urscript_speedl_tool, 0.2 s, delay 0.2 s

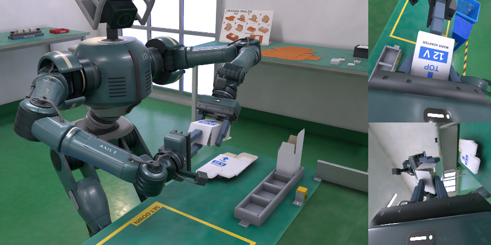R 35 401 905, 50 -6 86, 3 100 5, 27. L 63 419 954, -37 70 -62, -86 0 51, 63. Base. Camera 589, 0 36 93, 100 -1 0

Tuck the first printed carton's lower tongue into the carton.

speedl(in_tool([0.001, 0.019, 0.001, -0.45, 0.01, -0.01]), a=5) # right
rq_move(212) # right
speedl(in_tool([0.000, 0.000, 0.000, 0.00, 0.00, 0.00]), a=5) # left
rq_move(116) # left
set_base([0.000, 0.000, 0.00])
